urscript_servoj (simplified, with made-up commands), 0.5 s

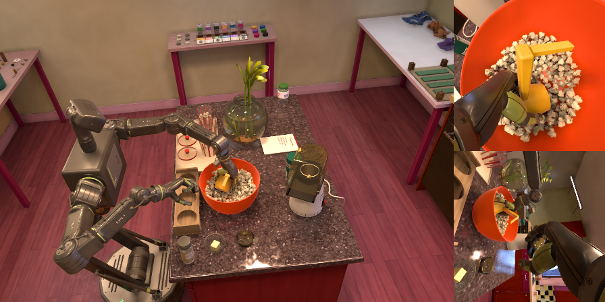R joints 144 78 -124 128 85 -36 -20, 471 -236 1198, 71 -7 -70, 34 91 25, 42, tips 15 19 124, 24 75 125, 6 76 125, -10 40 66, -21 39 59. L joints 91 7 -90 50 90 -79 31, 588 16 999, -45 2 -89, -87 23 44, 68, tips 16 -7 125, 21 -89 126, 4 -90 126, -13 -91 121, -28 -85 109. Torso joints 449. Base. Camera 671 -1177 2267, -3 75 -66, 100 -2 -7
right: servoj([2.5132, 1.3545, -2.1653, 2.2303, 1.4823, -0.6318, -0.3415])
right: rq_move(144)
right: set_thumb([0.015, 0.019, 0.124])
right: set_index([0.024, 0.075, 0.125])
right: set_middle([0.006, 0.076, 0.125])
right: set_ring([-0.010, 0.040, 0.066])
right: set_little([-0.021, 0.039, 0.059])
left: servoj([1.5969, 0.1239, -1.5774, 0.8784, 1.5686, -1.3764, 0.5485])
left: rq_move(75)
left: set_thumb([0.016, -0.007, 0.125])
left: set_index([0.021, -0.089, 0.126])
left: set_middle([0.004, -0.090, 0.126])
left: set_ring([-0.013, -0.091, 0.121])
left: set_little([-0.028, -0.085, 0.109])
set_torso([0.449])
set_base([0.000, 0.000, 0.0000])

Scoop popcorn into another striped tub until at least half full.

right: servoj([2.5156, 1.3513, -2.1628, 2.2276, 1.4877, -0.6346, -0.3428])
right: rq_move(143)
right: set_thumb([0.015, 0.018, 0.124])
right: set_little([-0.021, 0.039, 0.060])
left: servoj([1.6824, 0.0156, -1.7385, 0.8917, 1.3715, -1.4259, 0.6700])
left: rq_move(115)
left: set_thumb([0.017, -0.038, 0.121])
left: set_index([0.021, -0.072, 0.125])
left: set_middle([0.004, -0.080, 0.125])
left: set_ring([-0.012, -0.086, 0.122])
set_torso([0.448])
